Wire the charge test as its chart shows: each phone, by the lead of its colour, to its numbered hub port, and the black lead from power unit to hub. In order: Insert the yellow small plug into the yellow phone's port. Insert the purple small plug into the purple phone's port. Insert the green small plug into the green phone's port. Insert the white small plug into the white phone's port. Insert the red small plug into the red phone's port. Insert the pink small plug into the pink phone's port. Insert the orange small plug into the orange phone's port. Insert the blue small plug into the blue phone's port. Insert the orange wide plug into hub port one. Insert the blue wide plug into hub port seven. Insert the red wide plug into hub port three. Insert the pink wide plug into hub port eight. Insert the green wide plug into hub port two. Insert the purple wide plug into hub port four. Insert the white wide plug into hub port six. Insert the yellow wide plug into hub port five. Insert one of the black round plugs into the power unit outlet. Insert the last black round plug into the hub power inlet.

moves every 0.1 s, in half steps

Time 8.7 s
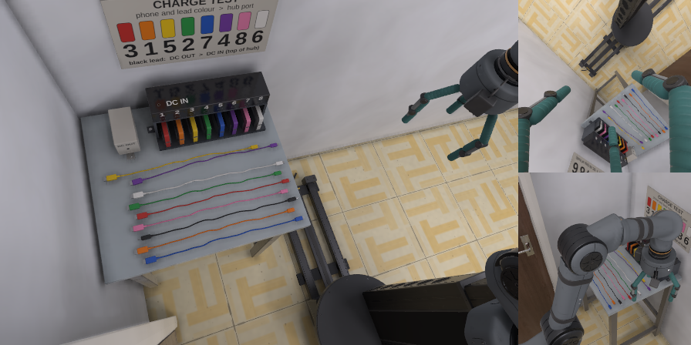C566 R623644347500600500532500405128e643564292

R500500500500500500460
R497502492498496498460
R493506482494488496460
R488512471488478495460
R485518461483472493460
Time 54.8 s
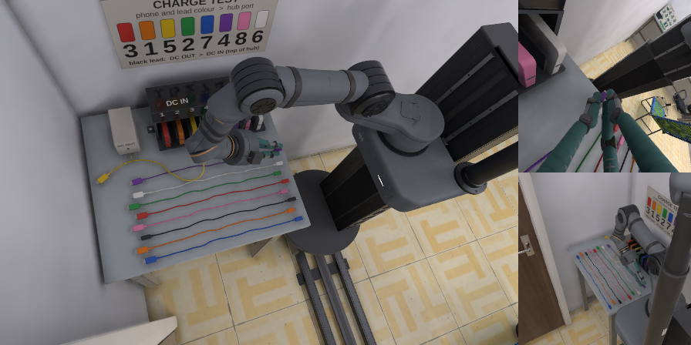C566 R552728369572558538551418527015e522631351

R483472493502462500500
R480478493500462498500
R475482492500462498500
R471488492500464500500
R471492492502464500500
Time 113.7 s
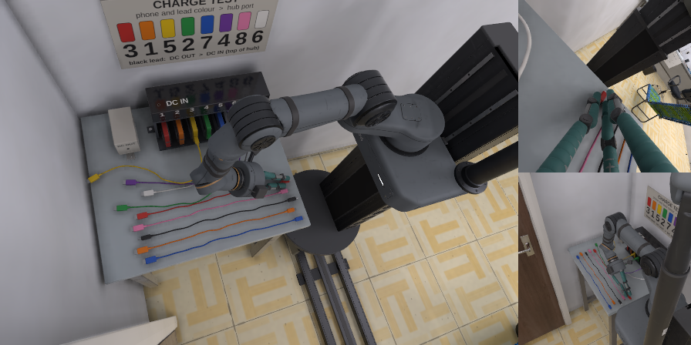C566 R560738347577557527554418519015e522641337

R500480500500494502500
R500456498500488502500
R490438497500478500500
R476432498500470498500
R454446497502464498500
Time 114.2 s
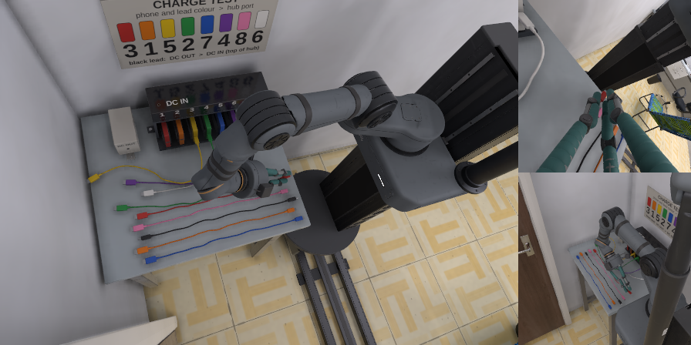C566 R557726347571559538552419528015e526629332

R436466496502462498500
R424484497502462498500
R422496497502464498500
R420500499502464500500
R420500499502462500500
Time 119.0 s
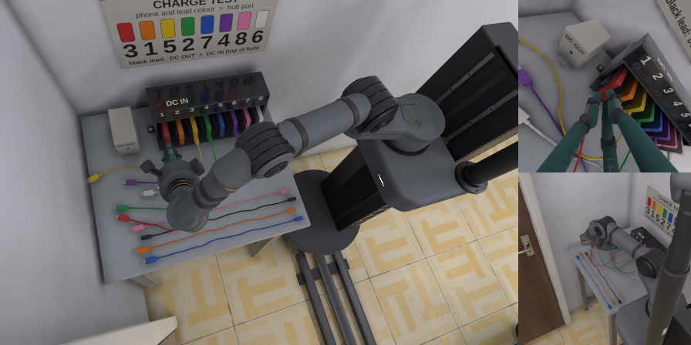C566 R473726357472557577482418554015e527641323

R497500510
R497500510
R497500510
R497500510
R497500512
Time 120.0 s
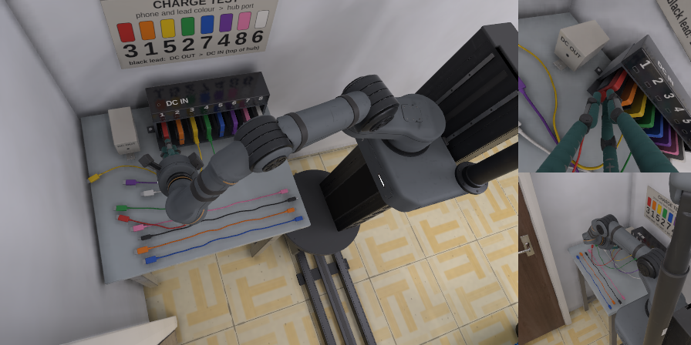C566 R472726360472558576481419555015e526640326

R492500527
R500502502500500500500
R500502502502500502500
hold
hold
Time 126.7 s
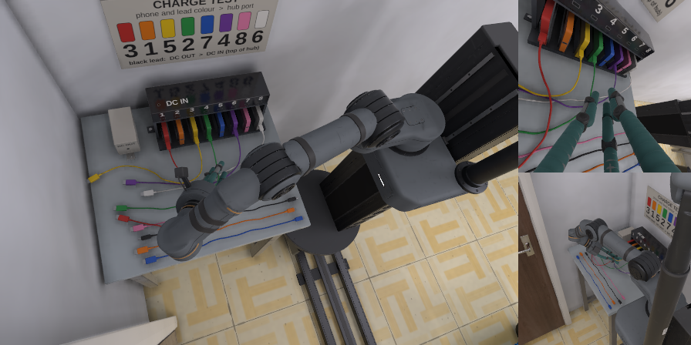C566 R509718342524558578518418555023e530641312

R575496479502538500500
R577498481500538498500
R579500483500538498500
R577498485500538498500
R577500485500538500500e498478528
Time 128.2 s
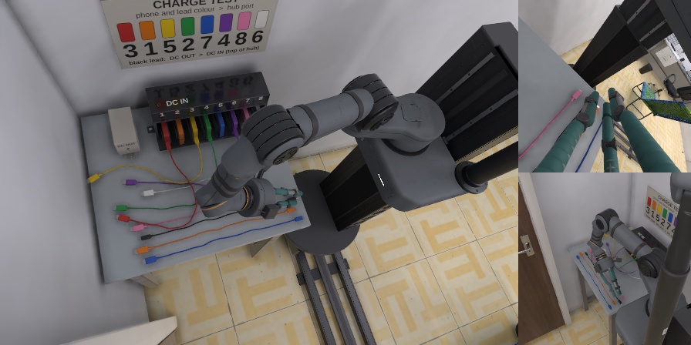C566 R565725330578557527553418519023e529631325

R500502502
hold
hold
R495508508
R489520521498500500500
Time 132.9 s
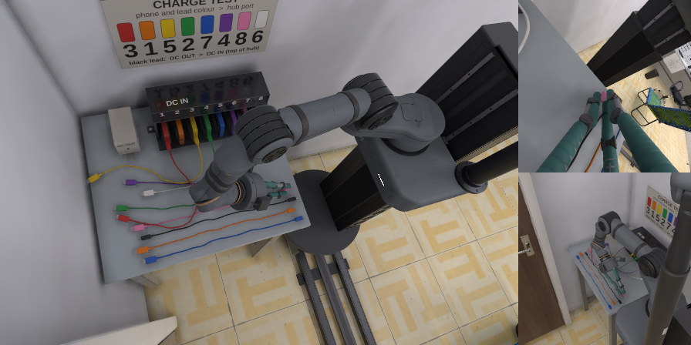C566 R559731338574558535552419525015e526636328

R494458504502462498500
R489460513502462498500
R483468519502462500500
R480476525502464500500
R476486528500464498500
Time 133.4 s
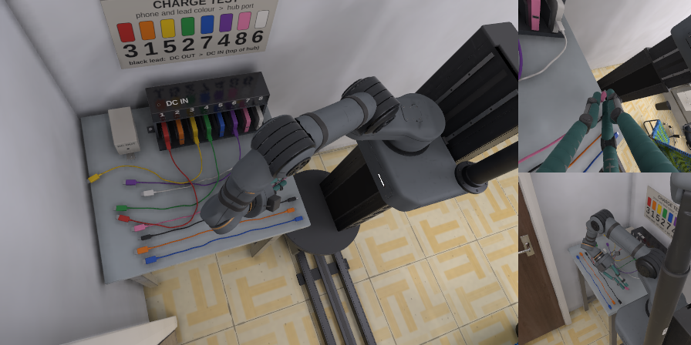C566 R554722343558558558540418541015e533628319

R472492530500462498500
R472496532502462500500
R474498532502462502500
R474500532500464502500
R472500532500464500500
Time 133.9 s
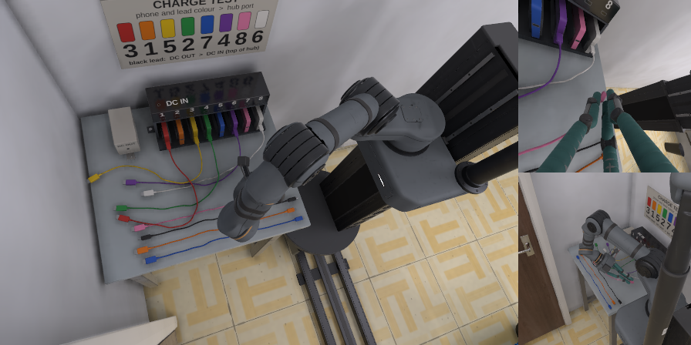C566 R547721351534558574524418552015e538625314

R472498534500464500500
R474498532500462500500e526488496
R476500532500462500500
R474500536500464500500
R474502536500464500500
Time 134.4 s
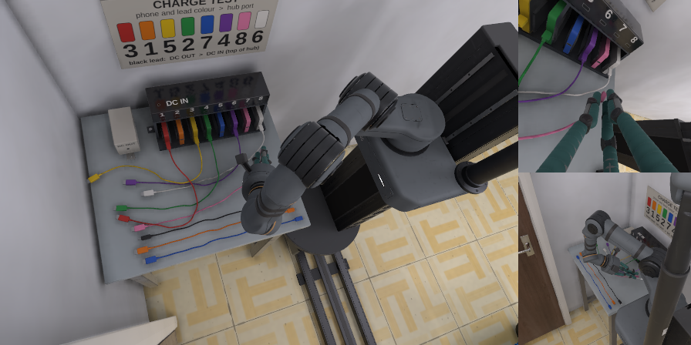C566 R540721360509558581506418557015e544622313

R476504536500464502500
R480506537500464502500
R483508539500464500500
R485512539500464500500
R487516539500466500500
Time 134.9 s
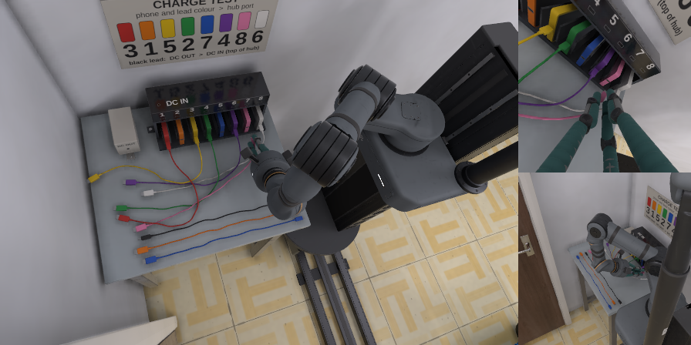C566 R534724371478558579485418556015e550622314

R488518537500476500500
R492516533500490500500
R495510518
R498504506
hold
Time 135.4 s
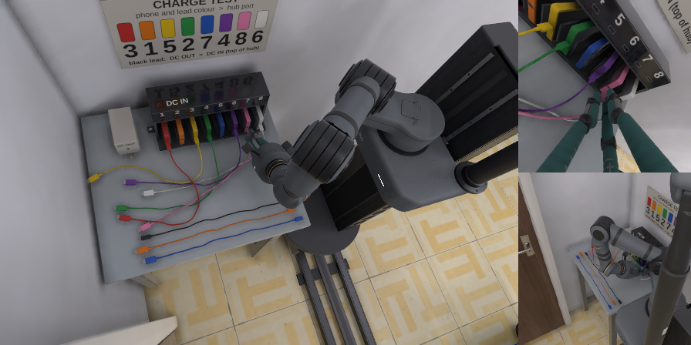C566 R533727376472558577481418554015e550625317

hold
hold
hold
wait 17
R498500504500498500500
R496498506
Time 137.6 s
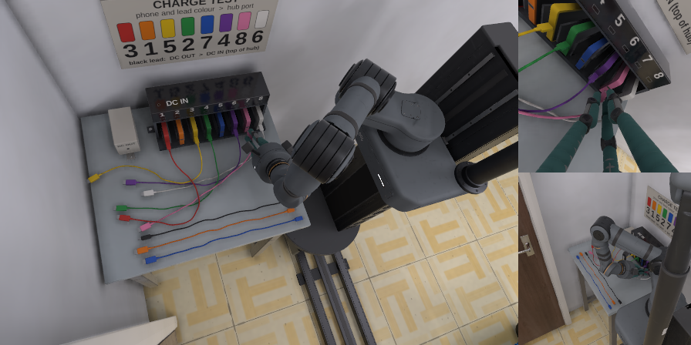C566 R532727377472557577480418554015e550625317

R497498508
R499500508
R499500510
R497500508
R497500510
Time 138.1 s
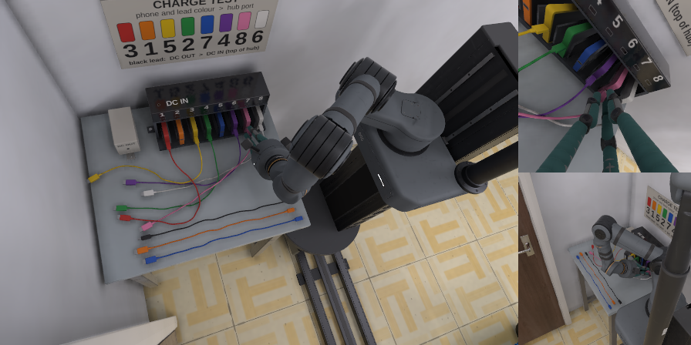C566 R532727379472558577481418554015e549625319

R497500510
R497500512
R495500514
R495500516
R493500518
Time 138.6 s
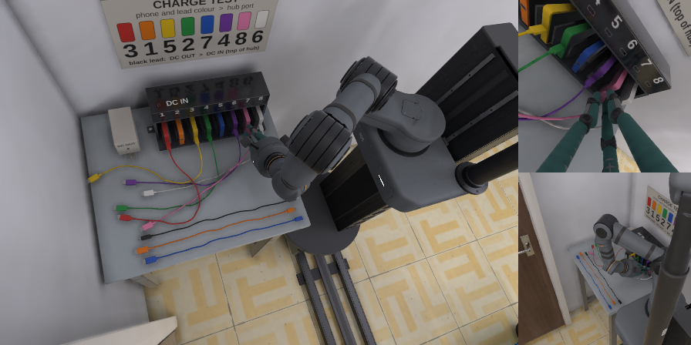C566 R531726380472558576480419555015e548624321

R493500522504500502500
R493500522
R500500502502500500500
hold
hold
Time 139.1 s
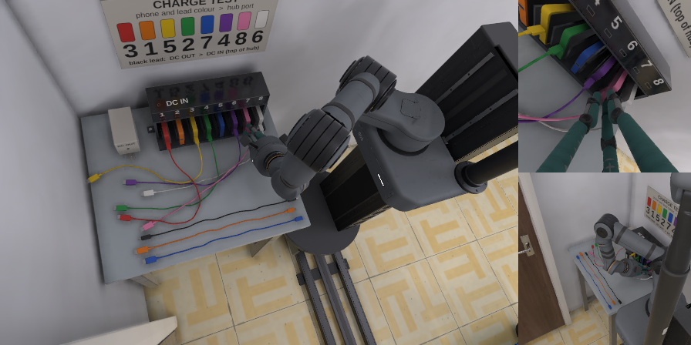C566 R531727381472558576480419555015e548624321

hold
hold
hold
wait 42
R500500504502500502510
R500500504502500502508
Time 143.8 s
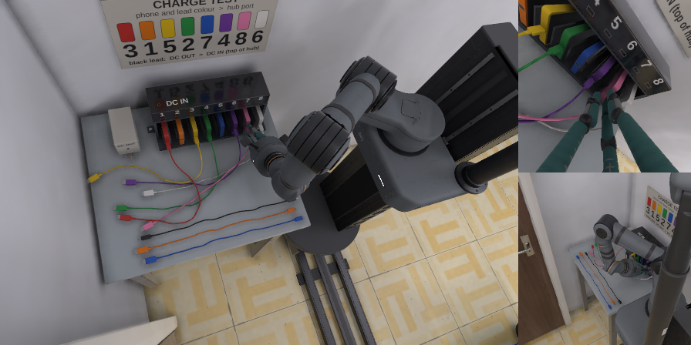C566 R531727381471557577481418554017e548625321

hold
hold
R503494492500502500500
R510484475500506500500
R515478457500512500500
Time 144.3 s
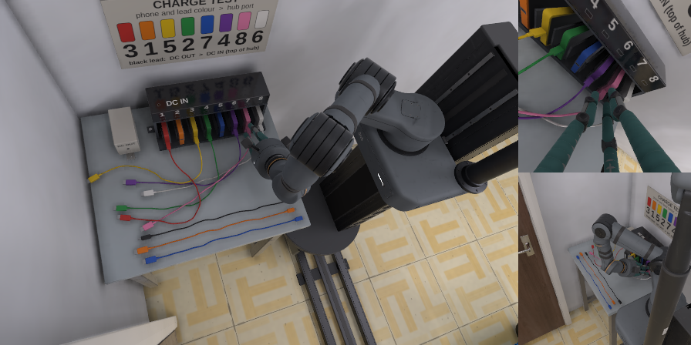C566 R532724378474557578483418554023e549624319

R521478449500524500500
R524482444500534500500
R526488444500538500500
R528492444500538500500
R530492444500538498500
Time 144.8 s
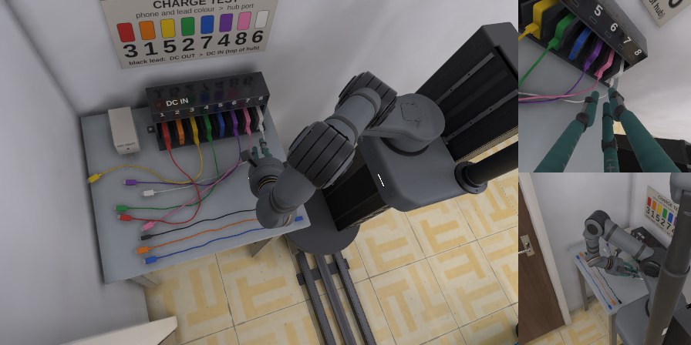C566 R540720363499557582501418557023e547620312

R530492446500538498500
R529494448500538500500
R529496448500538500500
R529494448500538500500
R529494450500536500500
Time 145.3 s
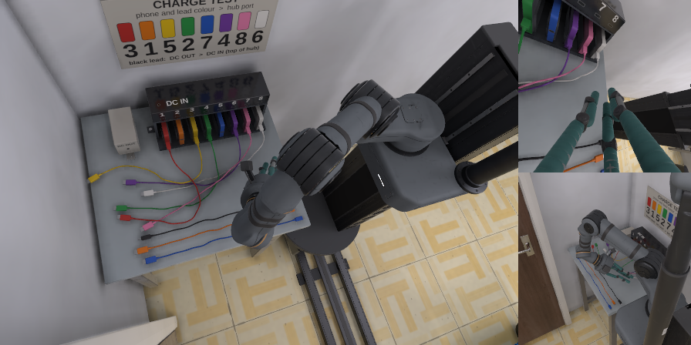C566 R548718348528557577520418554023e543621310

R531496450500536500500
R531498450500538500500
R531498450500538498500
R531498450500538498500
R531500452500538500500
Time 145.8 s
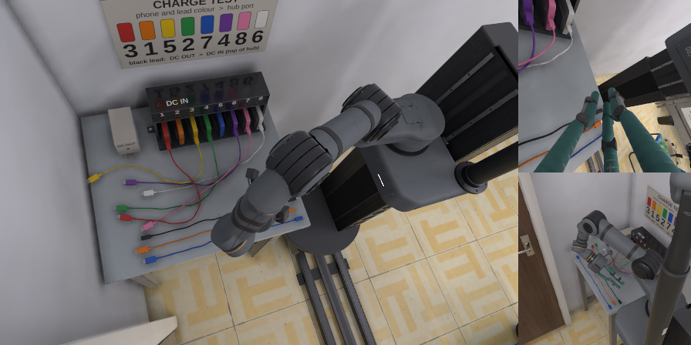C566 R556717334553557563537418543023e539624310

R533502452500538500500
R535502452500536500500
R533502452500538500500
R533502452498538500500
R531508454498538500500
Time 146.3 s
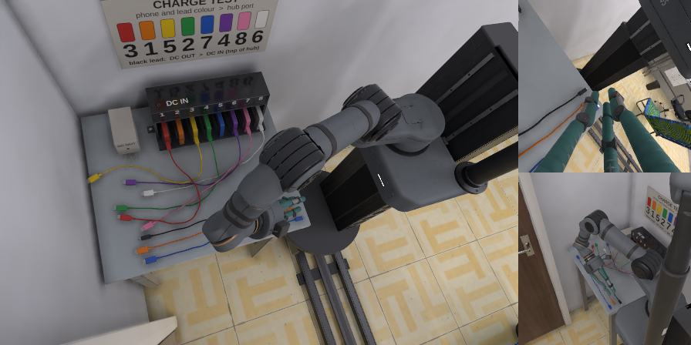C566 R566718321571557541550418529023e536626312

R531518456500538500500
R524528466500530500500
R513536483498518500500
R504530494
R500516500
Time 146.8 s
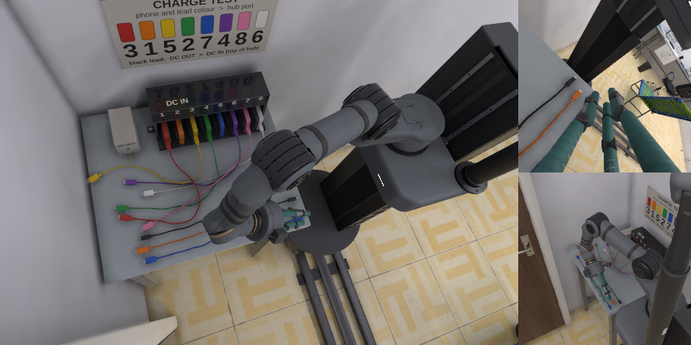C566 R570725315578557527554418519023e534631313

R500504500
hold
hold
R493512513
R486524525
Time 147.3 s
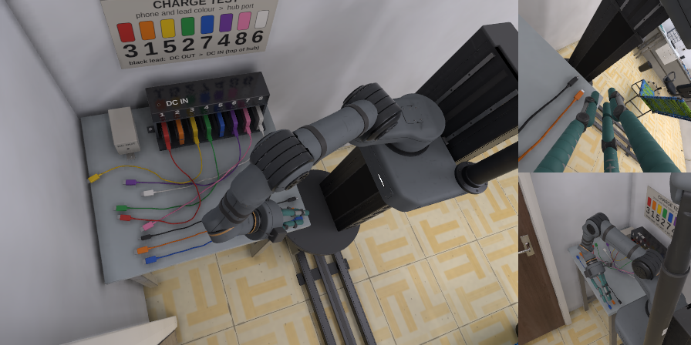C566 R569727317577557527554418519023e533631314

R480536533502498500500
R478542534
R482536523500498502500
R487524513
R492516505
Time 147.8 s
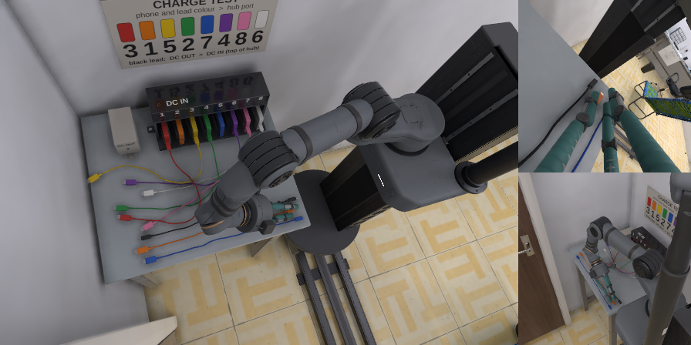C566 R565735323577557528554418519023e529640318

R496512500
R498510498
R498508498500500500477
R500506500
R500506500
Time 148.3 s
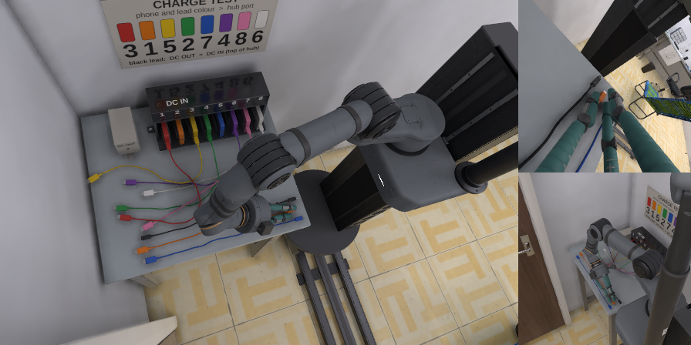C566 R564738323577557528554418519017e528643318

hold
hold
hold
hold
hold
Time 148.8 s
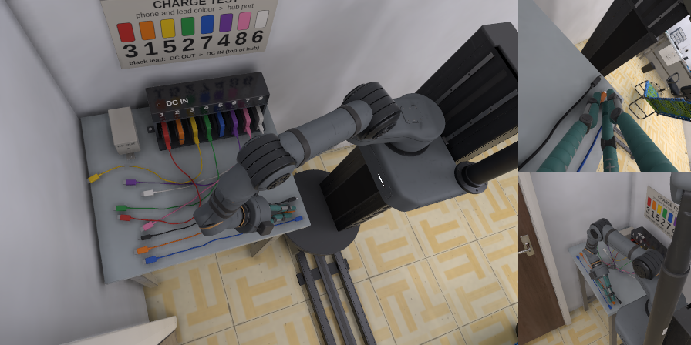C566 R564738323577557528554418519015e528643318

hold
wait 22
R500480500500494502500
R498456498500488502500
R492438501500478500500
R480432505500470498500
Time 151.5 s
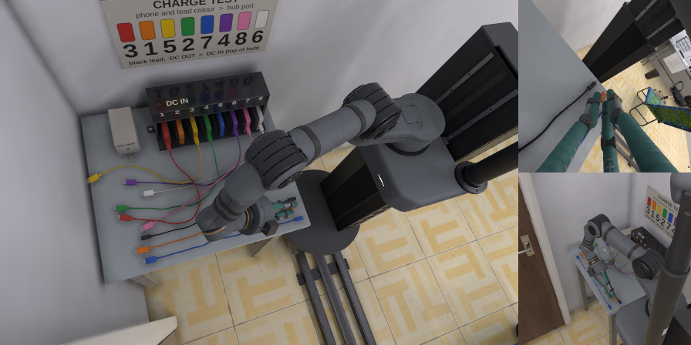C566 R563728323572559536552419526015e531635315

R457444513502464498500
R439464520502462498500
R429484523502462498500
R426496525502462498500
R424500525502462500500
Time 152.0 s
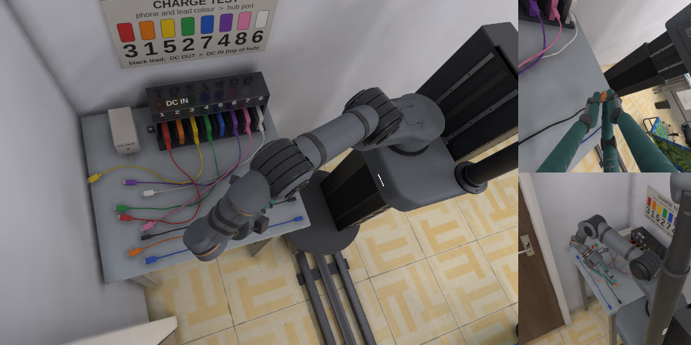C566 R545721328557558559540418542015e533633310

R424500525502462500500
R424500525502462500500
R426502527500462500500
R424500527500462500500
R424500527500462500500
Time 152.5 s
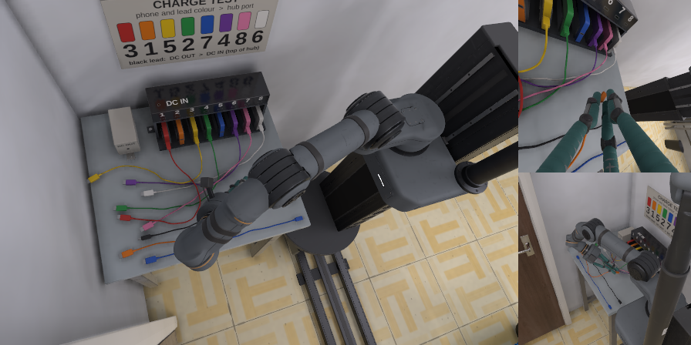C566 R527721334536558573525418552015e533638308

R426500525500462502500
R426500525500462502500
R424500527500462500500
R424500527500462500500
R426500527500462502500
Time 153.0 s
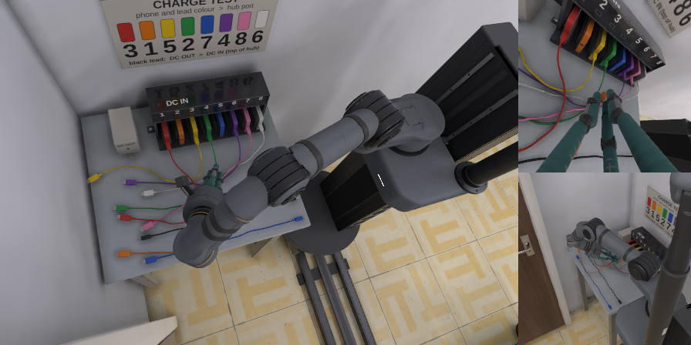C566 R504720342506558581504418557015e533638309

R428500529500462502500
R428502531500464500500
R430506537500464500500e494488534
R441516548500464500500
R454524557500464500500
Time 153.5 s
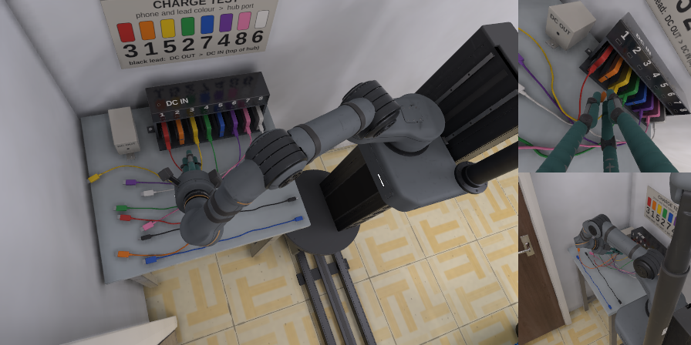C566 R486723353479557579485418555015e531635316

R469524550498476500500
R484520537498490500500
R493512520
hold
hold
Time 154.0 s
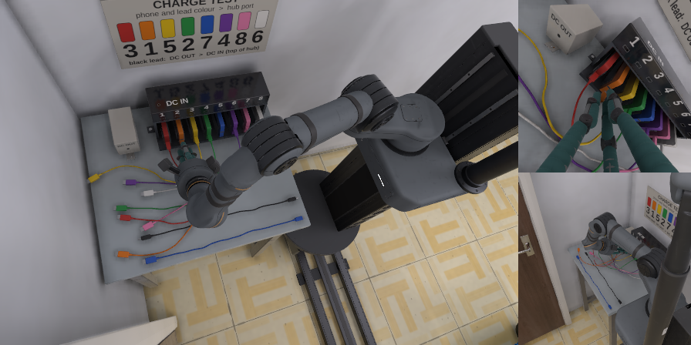C566 R483726359472558577480418554015e529634322

hold
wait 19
R500500502
R498500506500498502500
R497500508
R497500510500500502500
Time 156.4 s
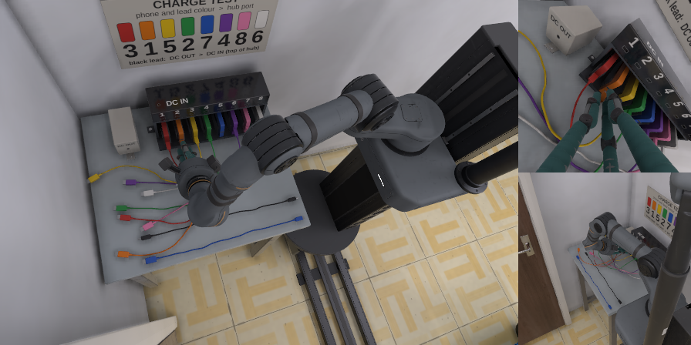C566 R483726360471557577481418554015e530634323

R497500510
R497500510
R497500510
R497500510
R497500510
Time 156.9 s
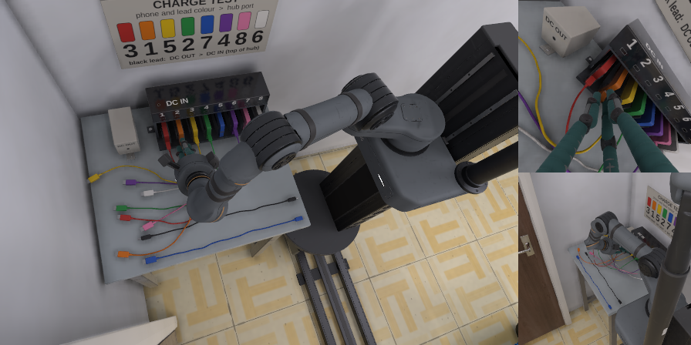C566 R482726363471557577481418554015e529634324

R497500512
R495500516
R495500520
R493500522
R492500525
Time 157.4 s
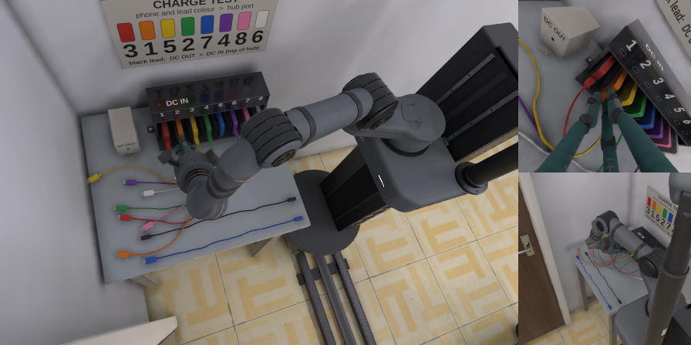C566 R481726364471558576480418554015e528633326

R493500522
R500500502500500500500
R500502502502500502500
hold
hold
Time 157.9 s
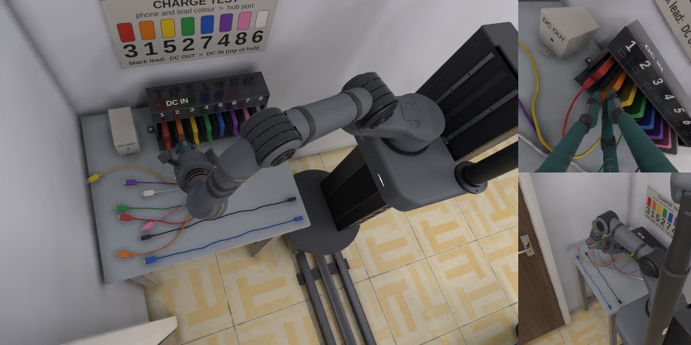C566 R481726364471557576481418554015e528633326

hold
hold
hold
hold
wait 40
R500500504500502500510
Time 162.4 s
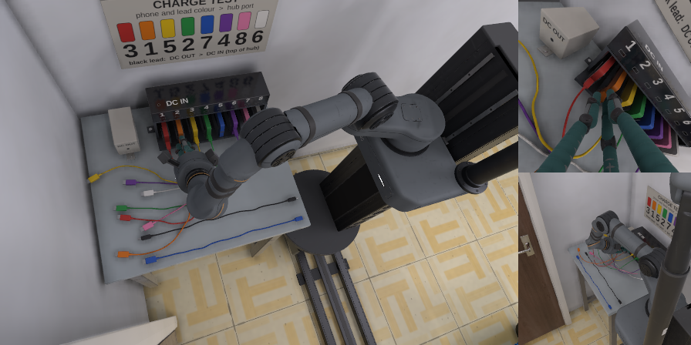C566 R481726364471557576481418554015e528633326

R500500504500502500508
R500502502
hold
R502498498
R509488483500502500500
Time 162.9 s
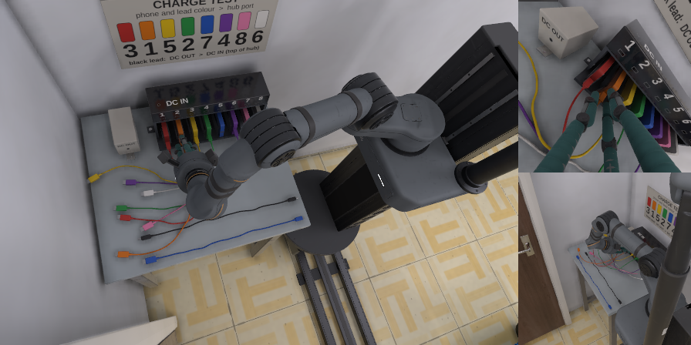C566 R482726364471557577482418554023e528633325

R522478462500508500500
R541474447500520500500
R558478444500532500500
R569486447502536500500
R573492451502538498500
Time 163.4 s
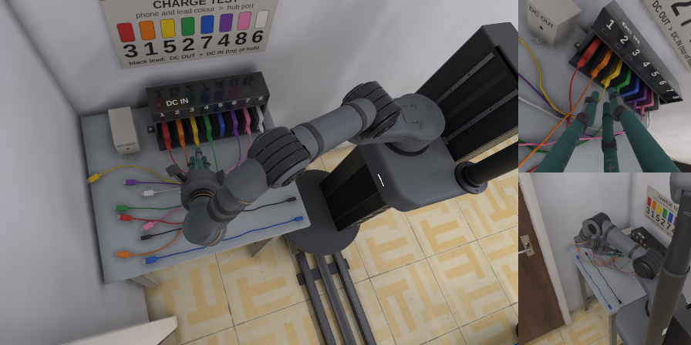C566 R496720350490557582495418557023e532632316

R575494453500538498500
R575494455500538500500
R575494455500538500500
R575494455500538498500
R575494455502538498500
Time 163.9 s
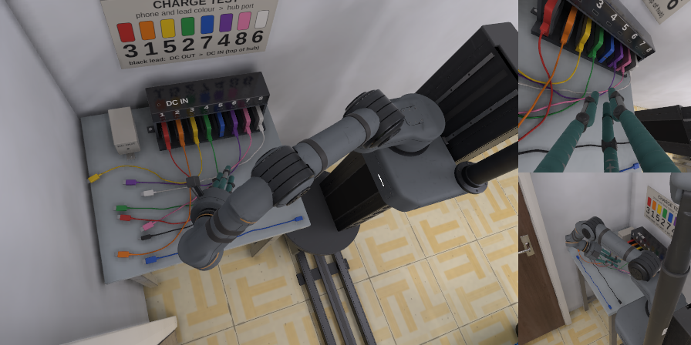C566 R516718338519558579515418556023e534635308

R575494457502538500500
R575494457500538500500
R575496459500538500500
R576498461500538498500
R578500463500538498500
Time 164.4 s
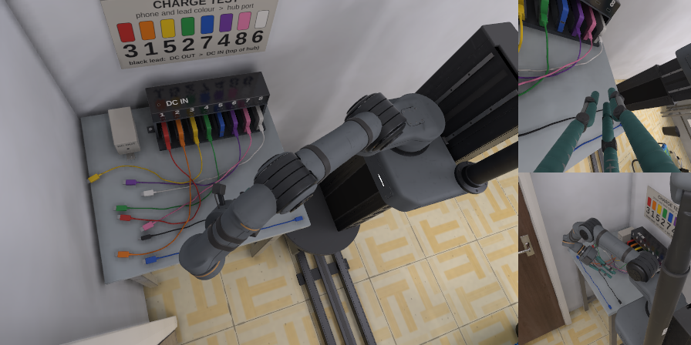C566 R537718326546557568533418547023e536635305

R580500463500538500500
R580500463498538500500
R578500463498540500500
R578502465500540498500e501482516
R580502463500538498500e507480520
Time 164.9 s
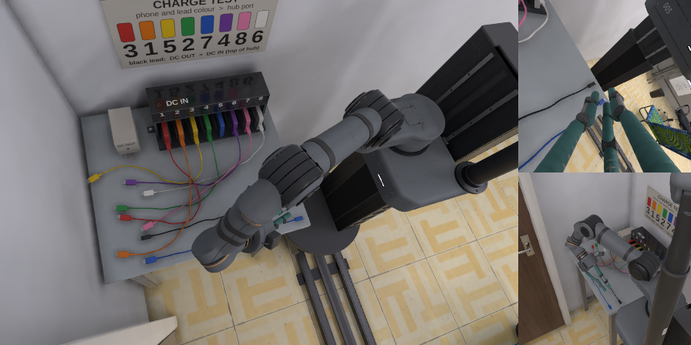C566 R559718316567557548547418533023e537631306

R580504465498538500500
R576512467498540500500
R568522469498536500500
R543534481498524500500
R518538493500512500500
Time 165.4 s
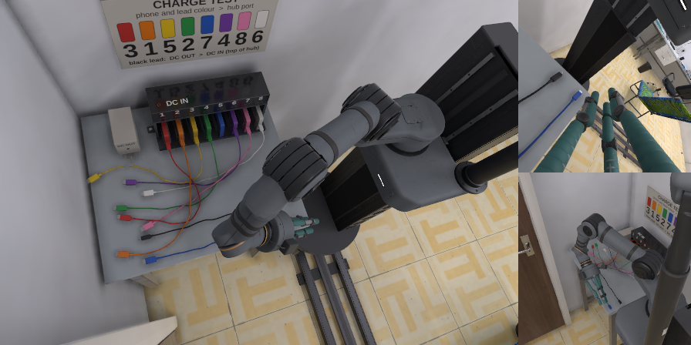C566 R576723309577557528554418519023e538628309

R504524498
hold
R500500502498500502500
R500500502
hold
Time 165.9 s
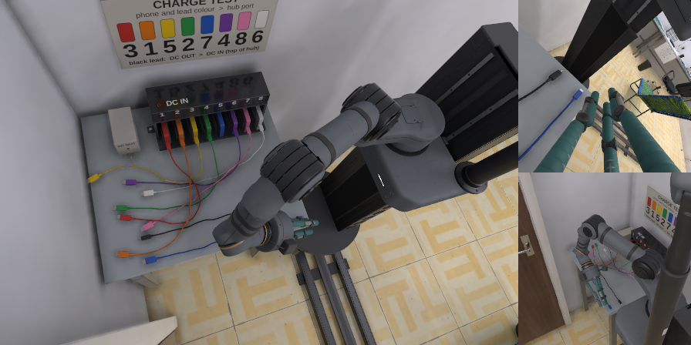C566 R576725309577557527554418519023e538630309

hold
R498502502
R495512512
R488522523
R480536531500498500500
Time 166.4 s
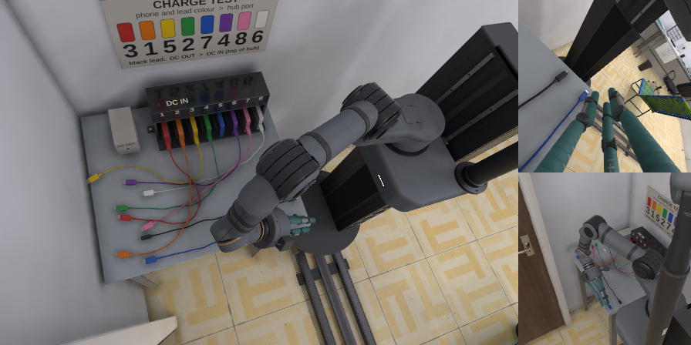C566 R574729312577557527554418519023e536632310

R478544536
R484536525
R489524513
R492516503
R496512500
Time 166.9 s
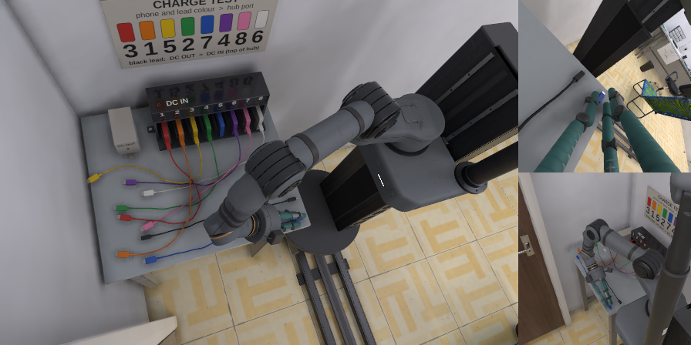C566 R571737317577557527554418519023e532640313

R498510498
R500508498500500500477
R500506500
hold
hold
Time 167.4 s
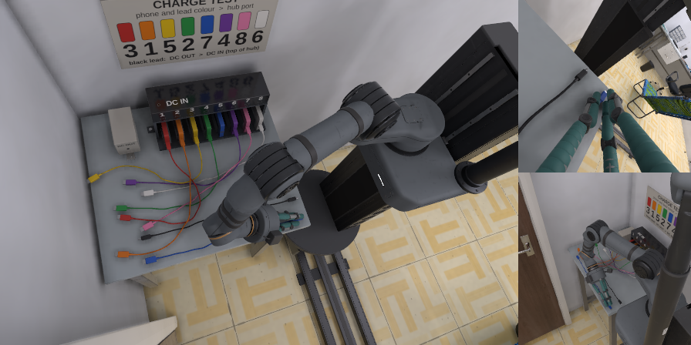C566 R570738317577557528554418519016e532642313

hold
hold
hold
hold
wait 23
R502482498500496500500
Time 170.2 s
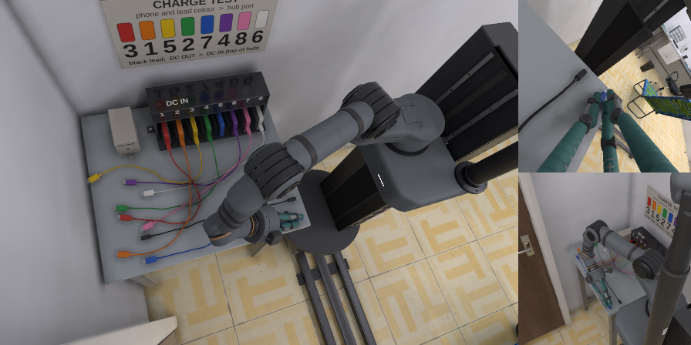C566 R570738317577557528554418519015e532642313

R502460498500488500500
R496442502500478500500
R489436509500468500500
R473446520502462498500
R460462531502462498500
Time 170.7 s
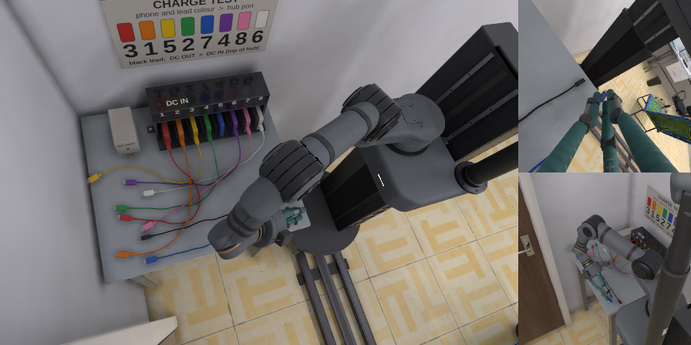C566 R567724319569558543549419531015e538630308

R450478537502464498500
R445492542502462500500
R445498542502462500500
R447500542502462500500
R445500542502462500500
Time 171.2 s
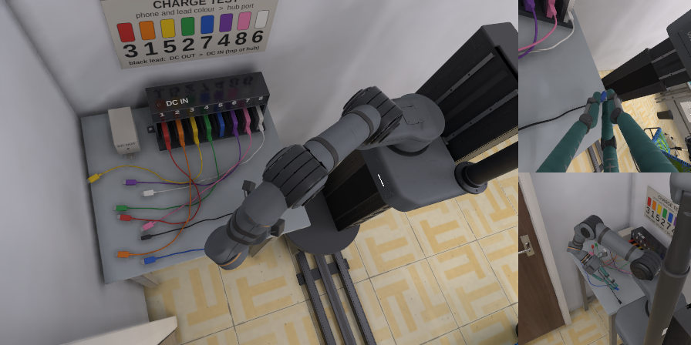C566 R553721329551557564535418545015e539630306

R445500542500462500500
R445500544500462500500
R447500544500462502500
R447500544500462502500
R447500544500462500500
